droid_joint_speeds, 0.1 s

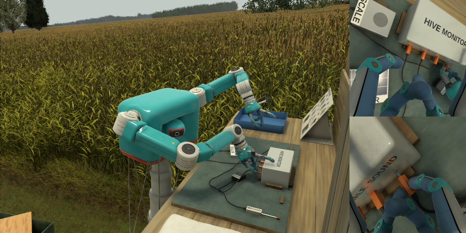R joints 75 5 -62 79 -143 86 67, 513 104 64, 55 14 -83, -80 -22 -56, 66, tips 0 -97 106, 11 0 122, 0 -17 79, -10 0 122. L joints 89 93 -70 134 -96 71 60, 426 308 214, 51 -5 -86, 85 -8 52, 67, tips 0 98 106, 18 0 123, 0 17 79, -19 0 123. Torso joints 449. Base. Camera 1024 -1123 783, -60 73 -33, 77 63 0

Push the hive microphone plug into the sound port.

[0.02, -0.02, 0.01, -0.09, 0.01, -0.05, -0.04, 0.48, 0.000, 0.000, 0.000, 0.000, 0.000, 0.000, 0.000, 0.000, 0.000, 0.000, 0.000, 0.000, 0.00, 0.00, 0.00, -0.01, 0.00, 0.00, 0.00, 0.46, 0.000, 0.000, 0.000, 0.000, 0.000, 0.000, 0.000, 0.000, 0.000, 0.000, 0.000, 0.000, 0.000, 0.000, 0.000, 0.00]
